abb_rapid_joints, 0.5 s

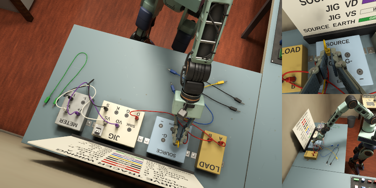R joints -52 44 -16 103 15 -4 4, 577 388 917, 58 27 -77, 42 -91 0, 11. Torso joints 389. Base. Camera 729 342 1772, -23 -18 -95, -58 81 -1
MoveAbsJ [-51.7,44.4,-16.2,102.7,15.3,-4.4,3.7], vmax, fine, tool0;
g_MoveTo 10.7;
Set_torso [389.0];
Set_base [0.0,0.0,0.0];

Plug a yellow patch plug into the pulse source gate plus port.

MoveAbsJ [-48.9,48.2,-12.9,102.3,14.2,-8.5,3.8], vmax, fine, tool0;
g_MoveTo 5.2;
